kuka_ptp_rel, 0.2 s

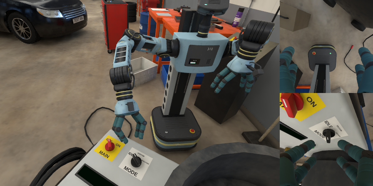R joints -49 122 36 66 -49 44 57, 651 -473 888, 64 14 -76, -34 93 -11, 40, tips 19 -28 131, 19 28 131, -19 28 131, -19 -28 131. L joints 120 -17 -99 27 -61 107 -44, 513 -60 999, 0 0 -100, 0 -100 0, 112, tips 19 66 131, 19 -66 131, -19 -66 131, -19 66 131. Torso joints 509. Camera 991 -497 1339, -79 11 -60, 10 99 5

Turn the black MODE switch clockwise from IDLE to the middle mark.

R: PTP_REL {A1 1.56, A2 0.50, A3 -0.13, A4 -0.74, A5 0.21, A6 1.84, A7 0.15}
R: GRIP(40.5)
L: PTP_REL {A1 0.41, A2 -0.42, A3 -0.70, A4 -0.78, A5 0.82, A6 0.24, A7 -0.37}
SET_torso({t1 -15.2})
